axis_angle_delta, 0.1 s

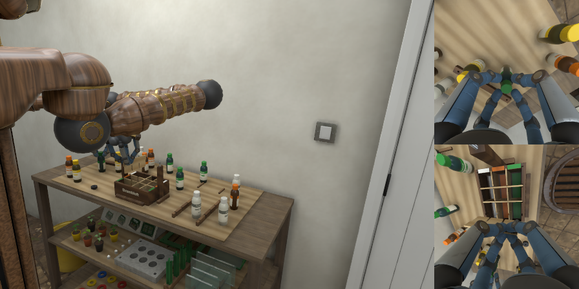R 516 50 1018, 22 -2 -97, -64 75 -16, 4, tips 0 -12 178, 11 -1 177, -1 11 178, -11 1 178. L 635 362 961, 0 0 -100, -100 0 0, 36, tips 0 27 179, 28 0 179, 0 -28 179, -28 0 179. Base. Camera -371 -839 1497, 85 42 -30, 46 -89 5

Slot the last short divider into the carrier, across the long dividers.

right position: 0.0 -0.1 -2.7; rotation: 0.01 -0.25 0.97 3.7; gripper: 0.0; thumb: -0.1 1.8 -1.1; index: -2.0 0.7 -1.3; middle: 0.0 -2.7 -2.0; ring: 2.8 -0.5 -2.0
left position: 0.0 0.0 0.0; gripper: 3.6; thumb: 0.0 0.0 0.0; index: 0.0 0.0 0.0; middle: 0.0 0.0 0.0; ring: 0.0 0.0 0.0
base: 0.0 0.0 0.0
